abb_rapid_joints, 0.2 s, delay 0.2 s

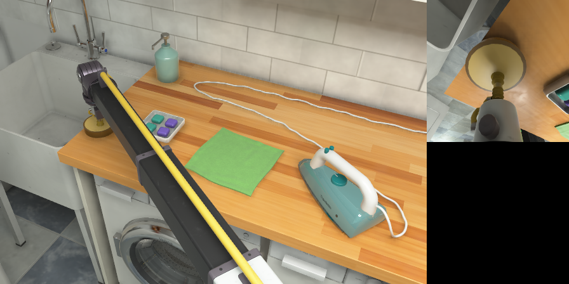R joints 35 90 304 318 0 -87 0, 962 -635 23, 4 -3 -100, -57 -82 0, 0. Torso joints 642. Camera 189 197 867, 32 -70 -65, -91 -42 1
MoveAbsJ [34.8,89.7,304.0,318.2,0.0,-86.8,0.0], vmax, fine, tool0;
g_MoveTo 0.0;
Set_torso [642.4];

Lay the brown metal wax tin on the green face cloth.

MoveAbsJ [35.4,91.7,298.3,312.4,0.0,-88.8,0.0], vmax, fine, tool0;
